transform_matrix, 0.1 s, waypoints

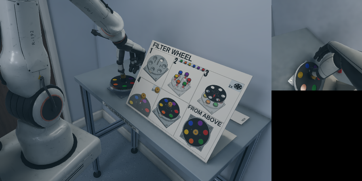R 576 50 940, -1 0 -100, 100 -8 -1, 43, tips 31 35 176, 33 99 178, 9 99 178, -14 57 94, -30 56 84. Base. Camera -191 -490 1408, 71 46 -53, 54 -84 0
matrix: 0.083 0.996 -0.012 0.576 0.997 -0.083 0.003 0.050 0.002 -0.012 -1.000 0.940; gripper: 0.043; thumb: 0.031 0.035 0.176; index: 0.033 0.099 0.178; middle: 0.009 0.099 0.178; ring: -0.014 0.057 0.094; little: -0.030 0.056 0.084
base: 0.000 0.000 0.000

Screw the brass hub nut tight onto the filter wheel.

matrix: 0.089 0.996 -0.003 0.575 0.996 -0.089 0.002 0.030 0.001 -0.004 -1.000 0.940; gripper: 0.038; thumb: 0.020 0.041 0.175; index: 0.033 0.100 0.178; ring: -0.014 0.056 0.093; little: -0.031 0.056 0.084
base: 0.000 0.000 -0.001
